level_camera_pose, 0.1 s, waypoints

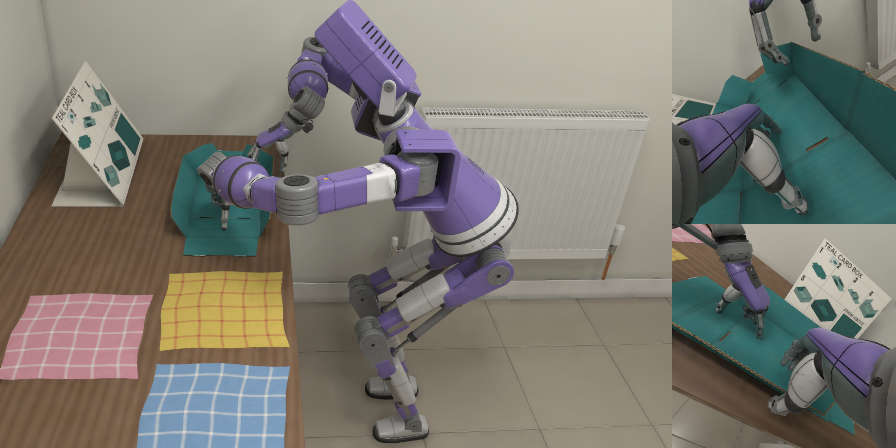R -133 963 1790, 0 100 0, -100 0 -6, 52, tips 15 14 125, 21 80 125, 4 80 125, -13 81 122. L -243 1039 1654, -1 100 1, 9 1 -100, 73, tips 15 14 122, 15 -104 124, 6 -43 74, -10 -40 66. Base. Camera 1051, 3 54 84, 100 -6 0
R467741697500600500400500494052t500500500i500500500m500500500r500500500 L439760663499600501509501400073t500500500i500500500m500500500r500500500 B500500500

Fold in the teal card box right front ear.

R466747697500600500400500494052m500500499 L440763663500600500510500401058t499494500i500513503r500499499
